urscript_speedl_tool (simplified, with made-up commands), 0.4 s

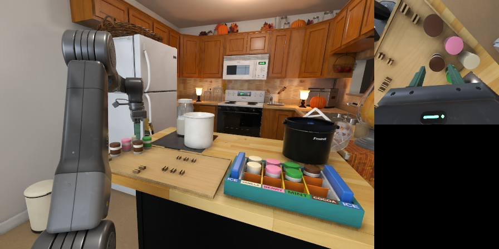R -232 236 827, 0 100 0, -36 0 93, 57. Base. Camera 337, 0 22 98, 100 -2 0

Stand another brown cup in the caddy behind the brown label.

speedl(in_tool([-0.004, 0.001, 0.035, 0.00, 0.00, 0.00]), a=5)
rq_move(122)
set_base([0.000, 0.000, 0.000])
